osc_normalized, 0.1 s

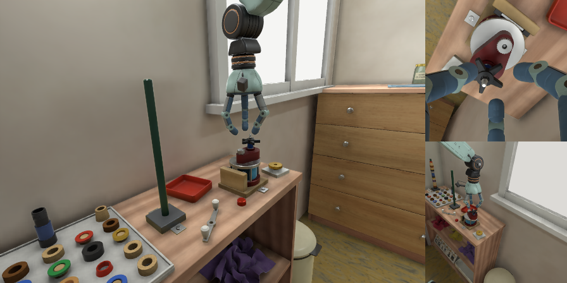R 431 -218 161, -1 0 -100, 95 -31 -1, 41, tips 0 -29 147, 24 14 147, -25 15 147. Base. Camera 302 323 289, 37 -89 -28, -93 -37 -5

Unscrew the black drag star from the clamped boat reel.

[-0.003, -0.021, -0.038, 0.000, 0.000, 0.000, 0.42, 0.000, 0.000, 0.000, 0.000, 0.000, 0.000, 0.000, 0.000, 0.000, 0.000, 0.000, 0.000]
